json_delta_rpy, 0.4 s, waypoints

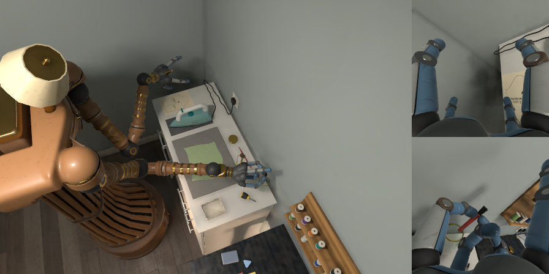R 871 -375 181, 88 -47 -8, -47 -86 -17, 6, tips 0 -22 164, 146 0 157, 0 4 165, 26 0 113. L 639 482 231, 75 43 -50, 50 -87 0, 195, tips 0 110 179, 110 0 179, 0 -110 179, -110 0 179. Camera 369 -846 1586, 18 50 -85, 94 -35 -1

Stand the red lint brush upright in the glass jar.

{"right": {"position": {"x": 3.0, "y": 1.2, "z": -4.4}, "rotation": {"roll": -0.2, "pitch": -1.8, "yaw": 0.5}, "grip": 0.01, "thumb": {"thumb_x": 0.0, "thumb_y": 1.6, "thumb_z": -0.1}, "index": {"index_x": -0.4, "index_y": 0.0, "index_z": -0.5}, "middle": {"middle_x": -0.6, "middle_y": -2.4, "middle_z": -2.0}, "ring": {"ring_x": -0.3, "ring_y": 0.0, "ring_z": -0.2}}, "left": {"position": {"x": -0.1, "y": 0.2, "z": 0.0}}}
